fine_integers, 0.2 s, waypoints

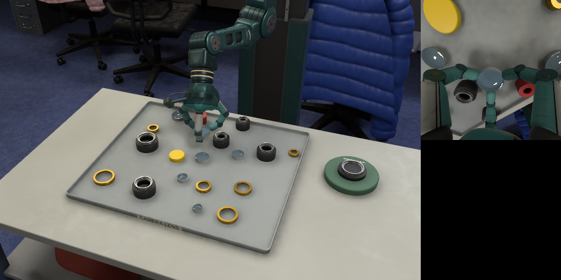R 424 -68 17, 0 0 -100, -98 -20 0, 42, tips 0 -32 137, 26 15 137, -23 13 136. Base. Camera 1368 308 755, -75 -28 -60, -34 94 -1
42425,-6802,1718,-24351,19779,2,4244,0,-3169,13673,2620,1513,13679,-2305,1331,13615,0,0,0

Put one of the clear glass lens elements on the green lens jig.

42753,-3597,5019,-25153,18751,10,2743,0,-2934,13557,2205,1319,13532,-2088,1179,13505,-3,0,-5
